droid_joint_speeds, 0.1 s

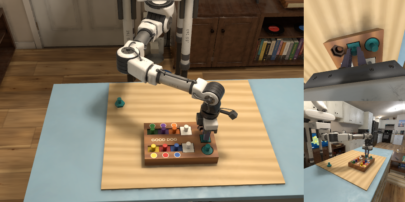R joints 28 95 -89 88 95 -91 -30, 782 162 78, 0 0 -100, 100 1 0, 17. Torso joints 601. Base. Camera 1606 -74 1093, -71 2 -71, 3 100 0

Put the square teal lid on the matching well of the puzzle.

[0.00, -0.02, -0.01, -0.01, -0.01, 0.00, -0.01, 0.76, 0.000, 0.000, 0.000, 0.00]
